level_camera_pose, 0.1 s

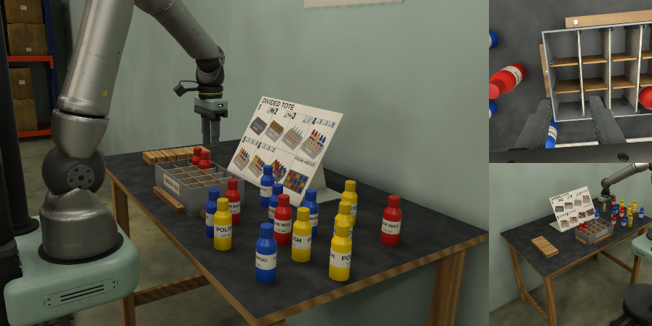R -90 285 1175, 0 100 0, -52 0 85, 42. Base. Camera 482, 0 28 96, 100 -1 0
R478571544500600500448500585042 B500500500

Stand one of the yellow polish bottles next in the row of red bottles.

R480571531500600500448500585042
